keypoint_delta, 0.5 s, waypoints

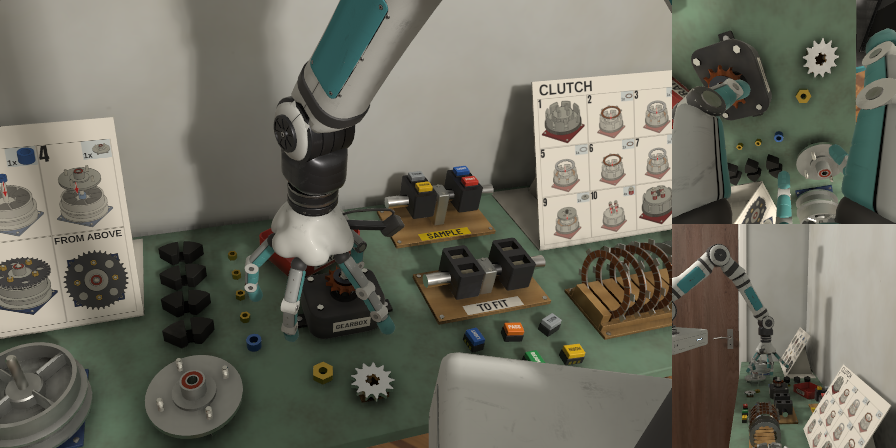R -13 541 553, 0 100 0, -80 0 -60, 127, tips 0 -72 147, 112 -37 129, 41 57 147, -42 58 147, -111 -36 131. Base. Camera 664, 2 61 79, 100 -4 0

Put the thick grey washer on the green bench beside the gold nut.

R517499527489500453512500546t500513500i500500500m488483500r512484500l499500499 B500500500
